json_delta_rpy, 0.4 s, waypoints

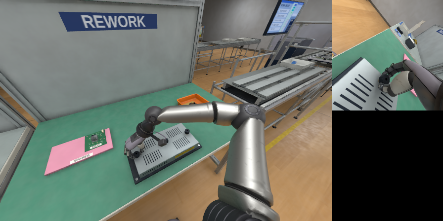R 403 -47 864, 0 -1 -100, 10 100 -1, 18, tips 13 24 104, 20 55 105, 5 55 105, -9 35 49. Base. Camera 126 -42 1306, 68 -36 -63, -47 -88 0

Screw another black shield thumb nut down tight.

{"arm": {"position": {"x": 0.5, "y": 0.1, "z": 1.3}, "rotation": {"roll": 0.2, "pitch": -0.3, "yaw": -46.8}, "grip": 0.05, "thumb": {"thumb_x": 1.7, "thumb_y": 14.5, "thumb_z": -4.8}, "index": {"index_x": -1.7, "index_y": -5.4, "index_z": -2.3}, "middle": {"middle_x": -0.2, "middle_y": -7.1, "middle_z": -2.2}, "ring": {"ring_x": 0.0, "ring_y": 1.0, "ring_z": -2.0}}, "base": {"forward": -0.1, "left": 0.0, "turn_left": 0.0}}
